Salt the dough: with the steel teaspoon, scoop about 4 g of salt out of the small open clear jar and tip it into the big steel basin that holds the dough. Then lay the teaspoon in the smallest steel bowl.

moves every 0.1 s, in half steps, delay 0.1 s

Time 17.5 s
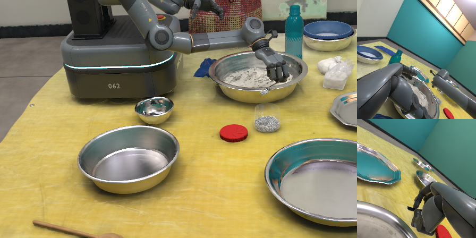C530 R574694644512598482540479411000t517535607i524552610m506544570r487541562e469649658 L514658746504532405400509499096t517513622i529394624m506393625r482393621e416626835

R502502588494492508500e525488510
R503504590495492507500e529486512
R501508591495490507500e528488521
R500510589494490508500e529484525
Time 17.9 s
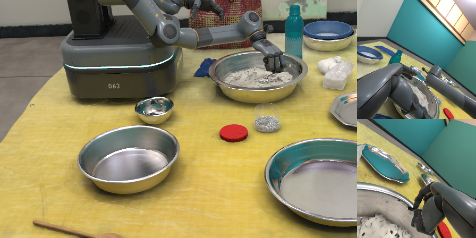C530 R574694664509597477547476415000t517535607i524552610m506544570r487541562e474646660 L514658746504532405400509499096t517513622i529394624m506393625r482393621e416626835

R500512587494490508500e529486533
R499510585500488503500e517494538
R499506585507488499500e506498534
R498498581517488496500e499502517
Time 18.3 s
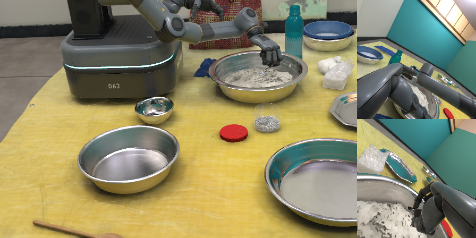C530 R574696683507597476554476420000t517535607i524552610m506544570r487541562e479644668 L514658746504532405400509499096t517513622i529394624m506393625r482393621e416626835

R495492578523486493500e498502491
R495492570525486492500e502498477
R495494562525488492500e500498482
R496496548522492495500e497500490
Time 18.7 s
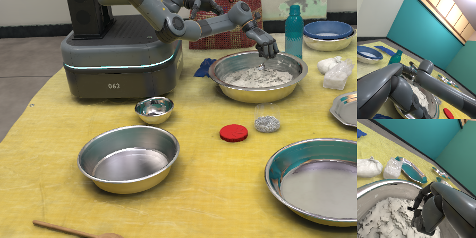C530 R573694700514599493561486422000t517535607i524552610m506544570r487541562e479644668 L514658746504532405400509499096t517513622i529394624m506393625r482393621e416626835

R496498532517494496500e498500486
R498494513521496490500e493502464
R497488497525498484500e478508453
R494486490530500482500e464512452
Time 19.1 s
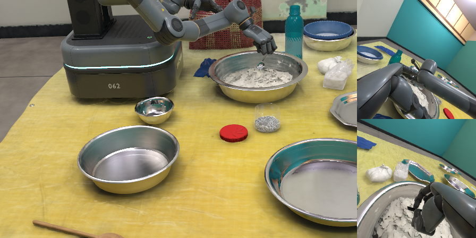C530 R573693706521597509564494423000t517535607i524552610m506544570r487541562e478644664 L514658746504532405400509499096t517513622i529394624m506393625r482393621e416626835

R493486485530502482500
R493488482530502482500
R493490482530500482500
R492490481530502482500e461502452
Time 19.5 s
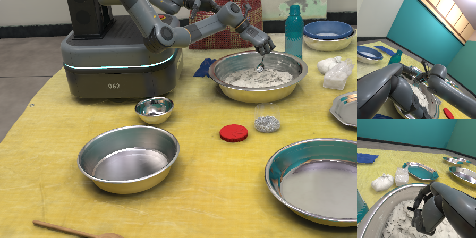C530 R571689704534589531563503422000t517535607i524552610m506544570r487541562e470647654 L514658746504532405400509499096t517513622i529394624m506393625r482393621e416626835

R490492482530502482500e466494445
R490494479530502482500e461498454
R489494478530502482500e453502464
R488492476531502481500e455498462
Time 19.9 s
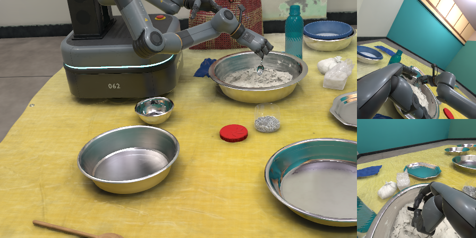C530 R570687700545575549563512423000t516535607i524552610m506544570r487541562e461648644 L514658746504532405400509499096t517513622i529394624m506393625r482393621e416626835

R488492476530500482500e454496465
R488490474530500482500e456494470
R487488472530502482500e452498478
R485490473531502484500e447504490
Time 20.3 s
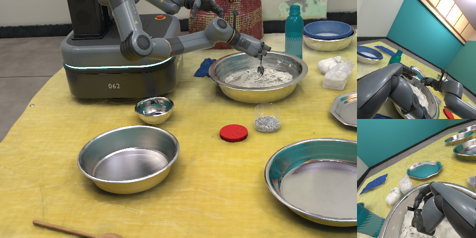C530 R567683695555555563564521426000t516535607i524552609m506544570r487541562e451647637 L514658746504532405400509499096t517513622i529394624m506393625r482393621e416626835

R487492472531502484500e449506496
R489496475527502485500e457506502
R490498482519502489500e468506506
R495500491510502494500e484502503
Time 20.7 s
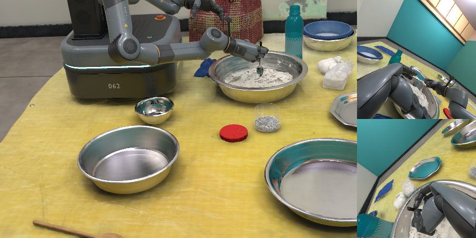C530 R564680690560534572566529431000t516535607i524552609m506544570r487541562e440648636 L514658746504532405400509499096t517513622i529394624m506393625r482393621e416626835

hold
hold
hold
hold
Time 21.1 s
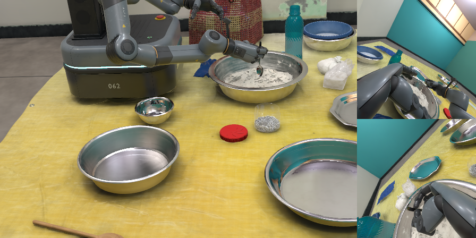C530 R564680690562531573566530431000t516535607i524552609m506544570r487541562e438649637 L514658746504532405400509499096t517513622i529394624m506393625r482393621e416626835

R488496495497492497500e488494486
R475488490493482495500e476486475
R462482483489476493500e469474461
R453476479488470489500
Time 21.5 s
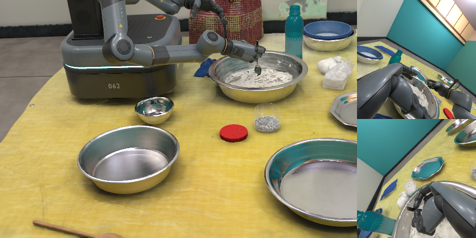C530 R560678688556532577573526437000t516535607i524552609m506544570r487541562e435648635 L514658746504532405400509499096t517513622i529394624m506393625r482393621e416626835

R446478477488468489500
R445482476487468490500
R442484476487466490500
R441486474488466489500
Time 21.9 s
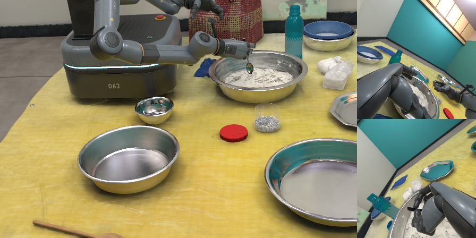C530 R547673683539536585587514454000t516535607i524552609m506544570r487541562e428638622 L514658746504532405400509499096t517513622i529394624m506393625r482393621e416626835

R439488475488466489500
R438492474488466489500
R435496474488466489500
R434498472488468489500
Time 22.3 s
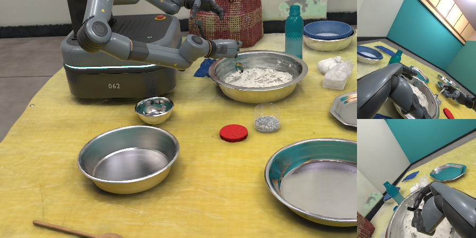C530 R533671678520543588597504477000t516535607i524552609m506544570r487541562e422626614 L514658746504532405400509499096t517513622i529394624m506393625r482393621e416626835

R434500472487468490500e472458482
R434502472487466490500
R434506469488466489500t502504499
R434508469488466489500
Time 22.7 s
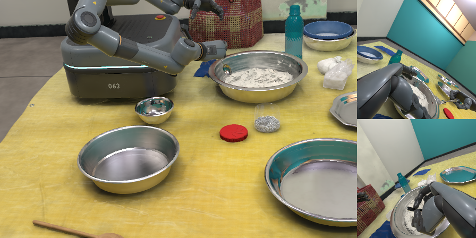C530 R517670671501551586600495501000t516535607i524552609m506544570r487541562e415617610 L514658746504532405400509499096t517513622i529394624m506393625r482393621e416626835

R433512471487466490500
R433514471487468490500
R433514468487468490500
R433516468488466492500
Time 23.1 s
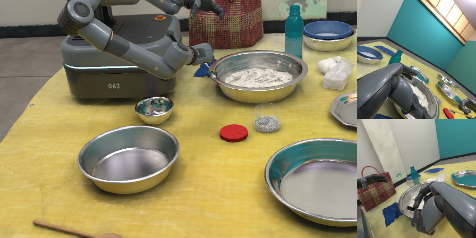C530 R501673665485560579596488527000t517535607i524552609m506544570r487541562e411609608 L514658746504532405400509499096t517513622i529394624m506393625r482393621e416626835

R433516471488466492500
R434518469487468490500
R434520469487466490500
R436520471487466490500e495474497
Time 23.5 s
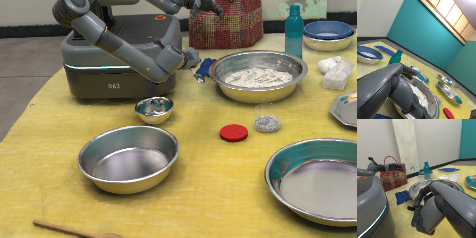C530 R486676658471569567585486551000t517535607i524552609m506544570r487541562e410601606 L514658746504532405400509499096t517513622i529394624m506393625r482393621e416626835

R436520471487468490500
R434522472487468490500
R437524475487466490500
R438524477487466490500
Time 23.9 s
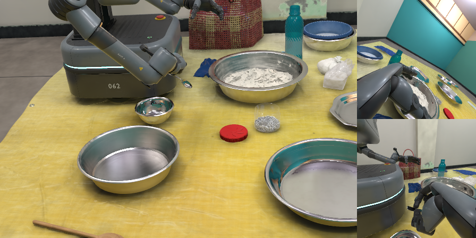C530 R471680651462577551568486572000t517535607i524552609m506544570r487541562e408595606 L514658746504532405400509499096t517513622i529394624m506393625r482393621e416626835

R441524477487468490500
R442526481487468490500
R442528484487466490500
R444526484487468490500
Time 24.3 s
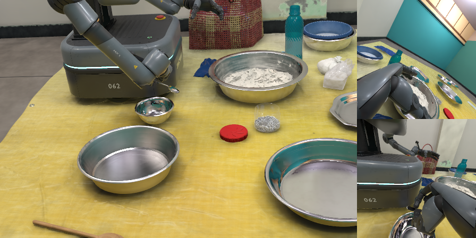C530 R457685646458585533547490588000t517535607i524552609m506544570r487541562e408590605 L514658746504532405400509499096t517513622i529394624m506393625r482393621e416626835

R451526489488470492500
R459524493489474493500
R469520495492480494500
R476514497493486495500
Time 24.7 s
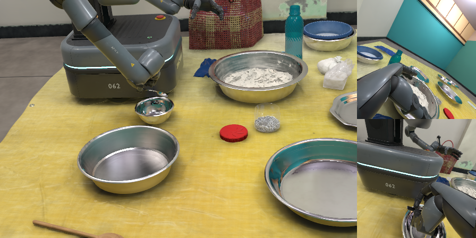C530 R447690643458589516527495596000t517535607i524552609m506544570r487541562e408586605 L514658746504532405400509499096t517513622i529394624m506393625r482393621e416626835

R487508498496492498500
Rt501504498i500497498
hold
hold
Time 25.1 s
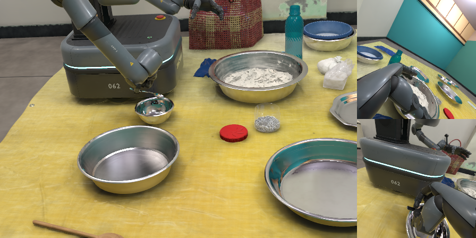C530 R444692642459590512522497598000t517535607i524552609m506544570r487541562e409585605 L514658746504532405400509499096t517513622i529394624m506393625r482393621e416626835

R502518499500506500500
R500538497500514500500
R500554503500520500500
R499564511500522500500
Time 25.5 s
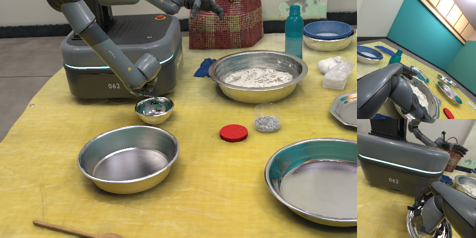C530 R444697642459590515528497596000t517535607i524552609m506544570r487541562e407589605 L514658746504532405400509499096t517513622i529394624m506393625r482393621e416626835

R501558510500516500500
R500542506499508498500
R500528503499504498500
R501520502
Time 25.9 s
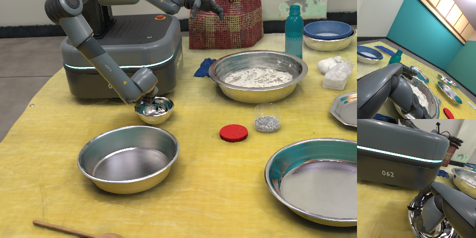C530 R444708644461590519538497592000t517535607i524552609m506544570r487541562e404599608 L514658746504532405400509499096t517513622i529394624m506393625r482393621e416626835

hold
hold
hold
hold
Rt501502499i500498499
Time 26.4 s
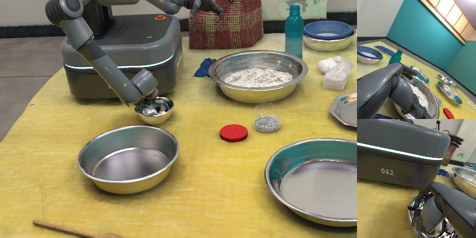C530 R444709645461590519538497592000t517535607i524552609m506544570r487541562e404601609 L514658746504532405400509499096t517513622i529394624m506393625r482393621e416626835

Rt501500500i500499500
Rt500499500i500501500
Rt500498500i500502500
Rt500497500i501503500
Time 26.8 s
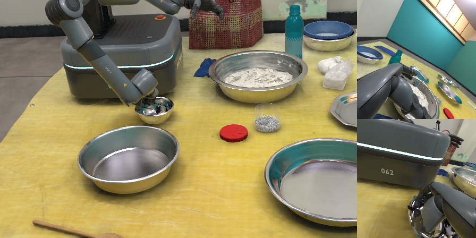C530 R444709645461590519538497592000t517535607i524553610m506544570r487541562e404601608 L514658746504532405400509499096t517513622i529394624m506393625r482393621e416626835

Rt500496500i501505500
Rt500492500i501511499m500500503r500499503
Rt500494501m500500504r500499504
Rt500498501m500500504
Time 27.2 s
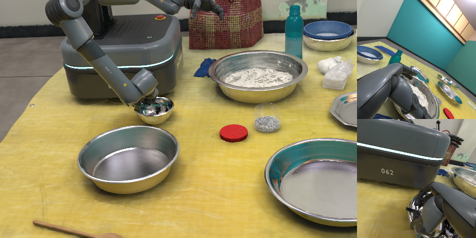C530 R444709645461590519538497592007t517528607i525561609m506544571r487540563e404601608 L514658746504532405400509499096t517513622i529394624m506393625r482393621e416626835

Rr500500502
R500496500
R500484500m500500501r500500501
R500468497503500500500
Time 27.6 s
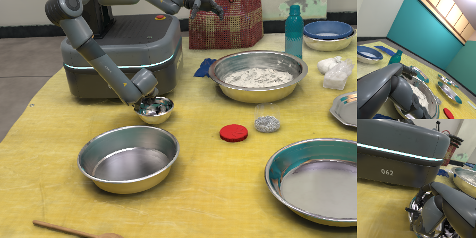C530 R444708645461590519538497592010t517528608i526565609m506544574r487540566e404601608 L514658746504532405400509499096t517513622i529394624m506393625r482393621e416626835

R503452495504500502500e499456493
R510438487512500505500e502458493
R516432473523500509500
R526432459530500511500
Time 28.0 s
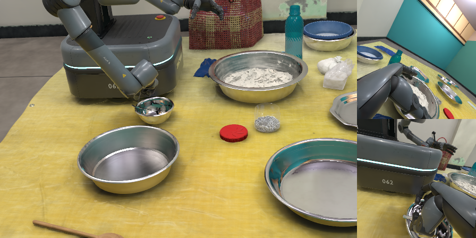C530 R445696642459588525539492592010t517528608i526565609m506544575r487540567e404593607 L514658746504532405400509499096t517513622i529394624m506393625r482393621e416626835

R534438450532500512500
R535446449530498511500
R534454450528498511500
R529464457523500509500
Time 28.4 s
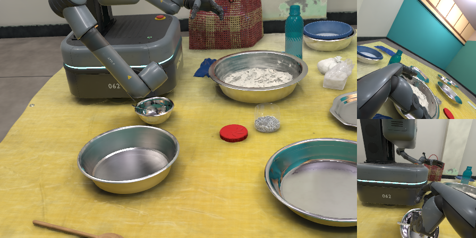C530 R452681633453577544539474588010t517528608i526565609m506544575r487540567e409593605 L514658746504532405400509499096t517513622i529394624m506393625r482393621e416626835

R522474468518500508500
R513484481511500507500
R506494492
hold
